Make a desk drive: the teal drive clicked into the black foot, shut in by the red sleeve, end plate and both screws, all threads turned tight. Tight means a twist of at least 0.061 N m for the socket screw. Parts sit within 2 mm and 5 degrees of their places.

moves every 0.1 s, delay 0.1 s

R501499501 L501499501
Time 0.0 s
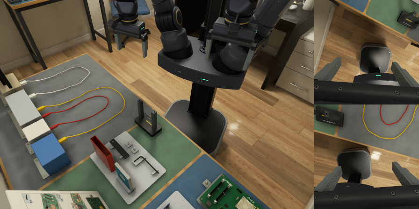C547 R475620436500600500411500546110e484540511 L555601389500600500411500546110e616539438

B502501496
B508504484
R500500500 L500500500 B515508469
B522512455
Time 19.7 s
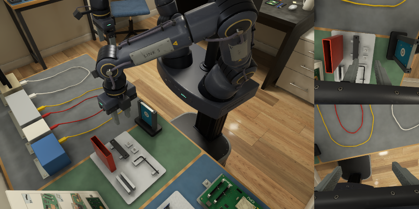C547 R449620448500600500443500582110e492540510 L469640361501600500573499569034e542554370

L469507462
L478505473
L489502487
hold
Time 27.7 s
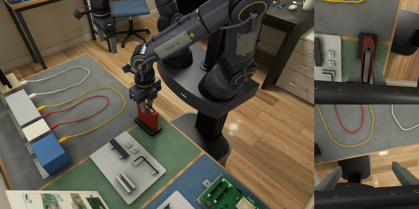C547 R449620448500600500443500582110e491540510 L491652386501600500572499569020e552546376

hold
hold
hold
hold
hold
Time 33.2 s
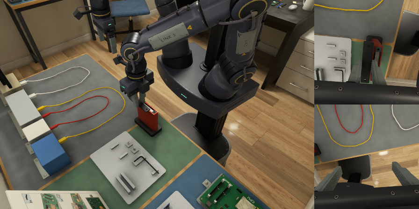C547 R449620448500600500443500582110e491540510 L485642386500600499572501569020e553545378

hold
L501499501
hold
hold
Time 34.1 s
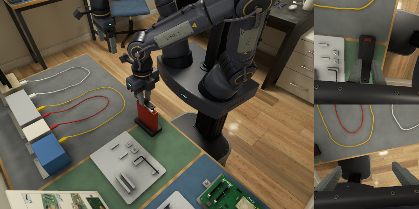C547 R449620448500600500443500582110e491540510 L490644388500600500572500569020e555544378

L503507498
L501506499
L501503500
hold
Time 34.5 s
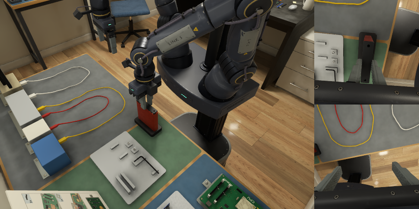C547 R449620448500600500443500582110e491540510 L491647386500600500572500569020e555544377

hold
L501500500
L501499500500500500514
hold
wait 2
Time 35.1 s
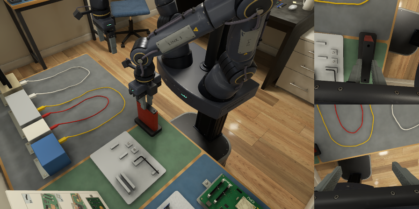C547 R449621448500600500443500582110e491540510 L491647386500600500572500569026e555544377

hold
hold
L501484500500499500500
L501471499500496500482
L498477493500483500500
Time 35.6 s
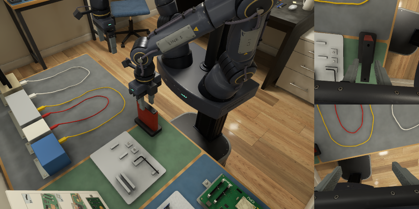C547 R449620448500600500443500582110e491540510 L491645386500600500572500569034e556544378

L496496487500469500500
L494510483500462500500
L494516483500462500500
L494518482500460500500
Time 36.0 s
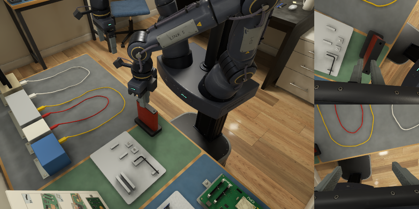C547 R449620448500600500443500582110e491540510 L489641381500600500542500591016e557543379

L495517483500461500500
L495517483499461501500
L495518483499461501500
L495517483500461500500
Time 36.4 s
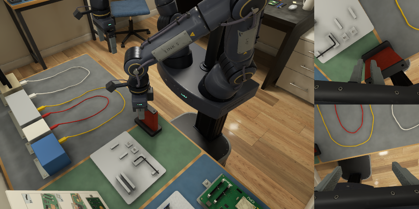C547 R449620448500600500443500582110e491540510 L486649374500600500485500599016e550545378

L494518483500461500500
L494517483500462500500
L495517483500461501500
L494517482499460501500
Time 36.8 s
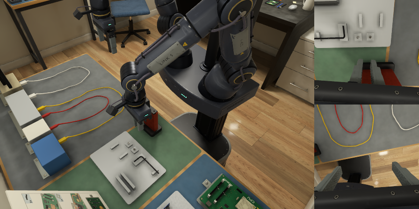C547 R449620448500600500443500582110e492540510 L484656367501600500435500576016e543548379

L494518483499461500500
L494517484500462500500
L495517484500463501500
L497513487500471501500
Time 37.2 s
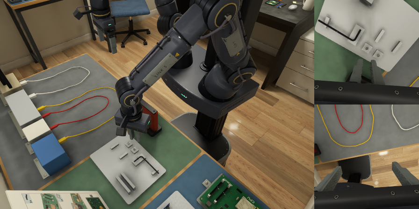C547 R449620448500600500443500582110e492540510 L481664359501600500404501527016e535552379

L498509491500479500500
L499504495500488500500
hold
hold
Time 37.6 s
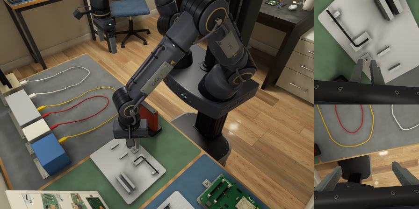C547 R449620448500600500443500582110e492540510 L479668355500600500400500495016e530555379

hold
L501505500
L502511500
L502513500
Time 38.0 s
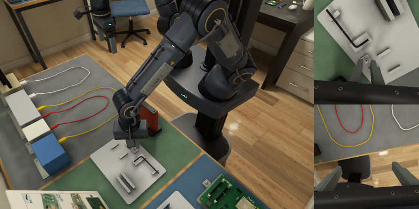C547 R449620448500600500443500582110e492540510 L479670355500600500400500494016e530556379

L501510500
L501505500
hold
hold
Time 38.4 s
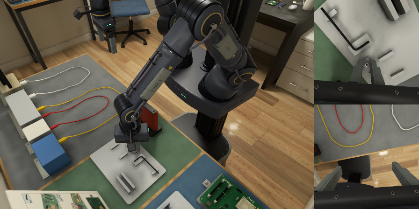C547 R449620448500600500443500582110e492540510 L479674355500600500400500495016e528558378

L501499500500500500484
hold
hold
hold
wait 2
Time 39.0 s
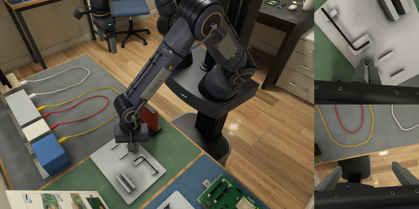C547 R449620448500600500443500582110e492540510 L480674355500600500400500495007e528558378

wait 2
L500484501
L500466501
L501449501500499500500
L502441504500495500500
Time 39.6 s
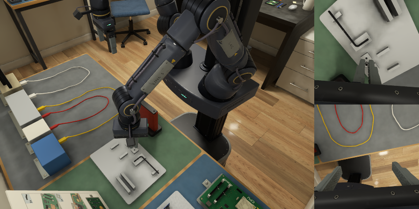C547 R449620448500600500443500582110e492540510 L479665355500600500400500494007e531555380

L502441515500485500500
L504451526500474500500e523481521
L504466534500466500500
L505480537500462499500
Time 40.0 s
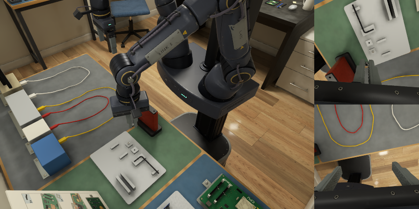C547 R449620448500600500443500582110e492540510 L480642362499600500405499468007e542545387

L505489539500460499500
L505492538500460500500
L505493537500460500500
L505494537500460500500
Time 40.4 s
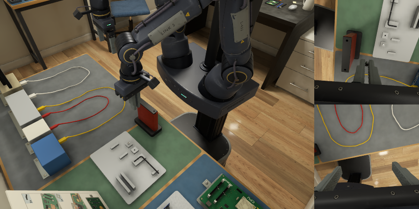C547 R449620448500600500443500582110e491540510 L482637378500600500438500422007e547541398

L505496536500461500500
L505498533500462500500
L503503523500469500500
L502508511500478500500
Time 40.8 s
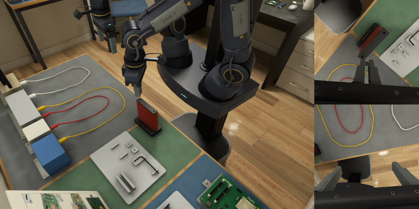C547 R449620448500600500443500582110e491540510 L484636392500600500488500401007e549538408

L501506503500488500500e495501509
L501502501e498500506
Le500500502
hold
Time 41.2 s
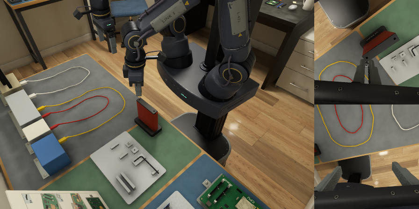C547 R449621448500600500443500582110e491540510 L484638394500600500503500400007e548539412

L502501500
L502507500e495502506
L502514500e490504511
L501514501e490504511
L501509500e492503508
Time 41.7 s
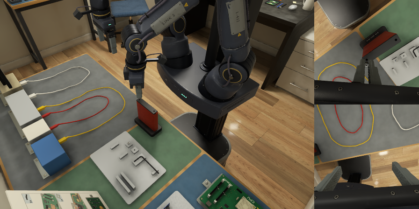C547 R449620448500600500443500582110e491540510 L484641394501600500503500400007e546540414

L501506500e494502507
L502505500e495502507
L501504500e497502504
L501501500e499501501
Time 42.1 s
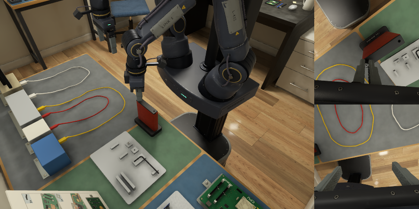C547 R449620448500600500443500582110e491540510 L484645394501600500503500400007e543541418

hold
hold
L502500500500523500500
L502500500500546500500
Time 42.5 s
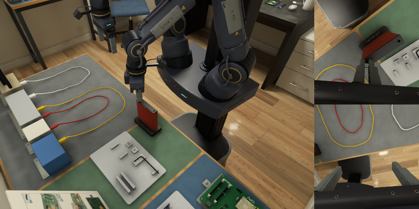C547 R449620448500600500443500582110e491540510 L484645394500600499500499400007e543541418

L501500500501556500500
L501500500501557500500
L501500501501557500500
L502500501500558500500
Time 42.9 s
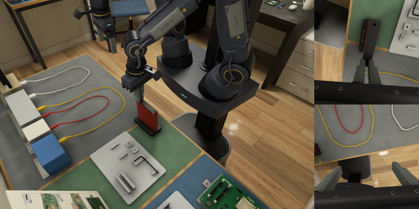C547 R449620448500600500443500582110e491540510 L484645394500600500427500432007e545540409

L502500501500557500500
L501500500500556500500
L501500500501556499500
L501500500500557499500
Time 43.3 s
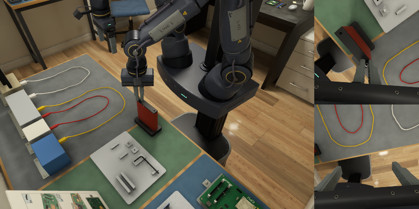C547 R449620448500600500443500582110e492540510 L484645394500600500400500507007e547540401

L502500501500558500500
L502500501500557500500
L502500500500557499500
L501500500500557499500
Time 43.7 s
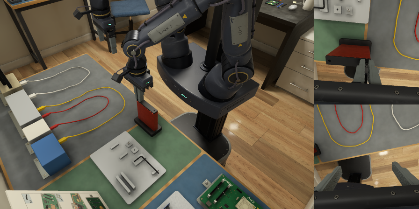C547 R449620448500600500443500582110e492540510 L484645394500600500439500579007e548541393

L502500500500558500500
L502500499500557500500
L502500499500557500500
L501500499500557499500
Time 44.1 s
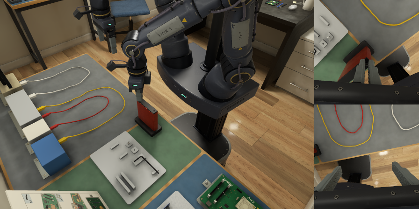C547 R449620448500600500443500582110e492540510 L484645394500600500518500598007e549543387

L501500499500557499500
L501500499500556500500
L502500498500556500500
L502500498499558500500
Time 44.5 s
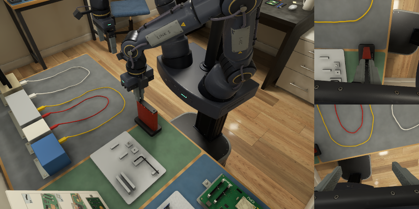C547 R449620448500600500443500582110e492540510 L484645394500600500585500553007e549545381

L502500498499558500500
L501500499500558500500
L501500499500557500500
L501500499500556500500
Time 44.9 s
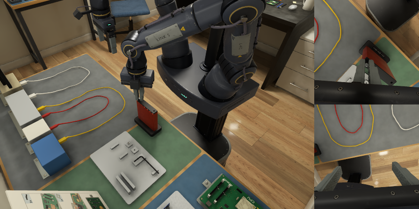C547 R449620448500600500443500582110e492540510 L484645394500600500596500472007e549547376

L502500499499557500500
L502500499499554500510
L502500499500539500507
L501500499500521500500
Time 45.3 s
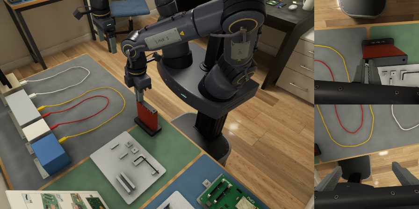C547 R449620448500600500443500582110e492540510 L484645394500600500548500412007e549550370

L501500499500509500500
hold
hold
hold
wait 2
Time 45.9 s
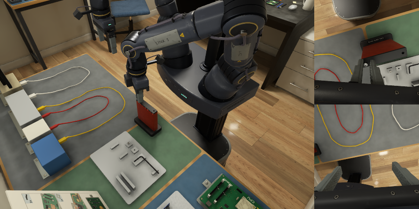C547 R449620448500600500443500582110e492540510 L484646393500600500537500407014e549551369

L501499501500475500500
L501499501500450500500
L501499501500438500500
L501499500500438500500
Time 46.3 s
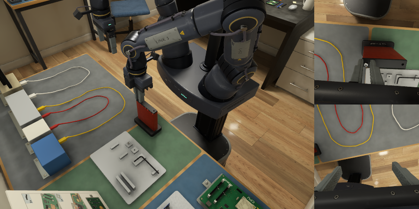C547 R449620448500600500443500582110e492540510 L484646394500600500574500433014e549550371

L501499500500440500500
L501500500500439500500
L501500500500438500500
L501499501500438500500
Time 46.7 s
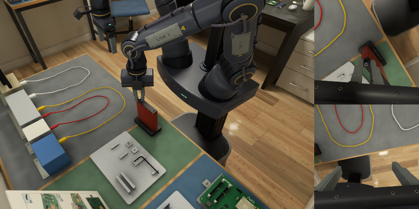C547 R449620448500600500443500582110e491540510 L484646394500600500599500515014e549547377

L501499501500438500500
L501499500500438500500e498493518
L501499500500438500500
L501499501500439500500
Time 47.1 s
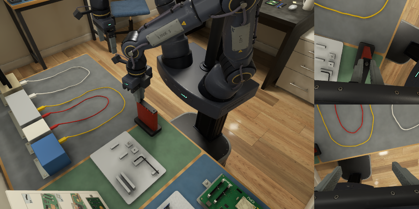C547 R449620448500600500443500582110e491540510 L484645394500600500550500587014e549544383

L501500501500439500500
L501500500500438500500
L501499500500439500500
L501499500500439500500
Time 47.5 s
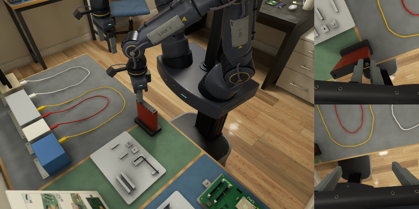C547 R449620448500600500443500582110e491540510 L484646394500600500463500593014e548542390

L501499500500439500500
L501500500500438500500
L501500500500439500500
L501500501500440500500
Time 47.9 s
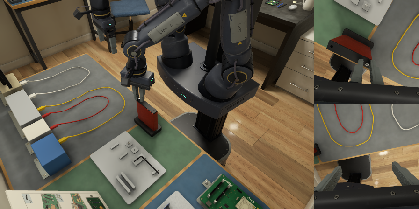C547 R449620448500600500443500582110e491540510 L484646394500600500404500530014e547541397

L501499501500440500500
L501499500500438500500
L501499500499438500500
L501500500499440500500
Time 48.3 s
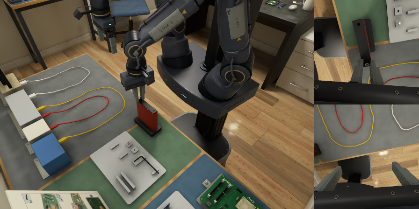C547 R449620448500600500443500582110e491540510 L484645394500600500417500444014e546540405

L501499500500440500500
L501499500500442500486
L501499501500458500500
L501500501500482500500
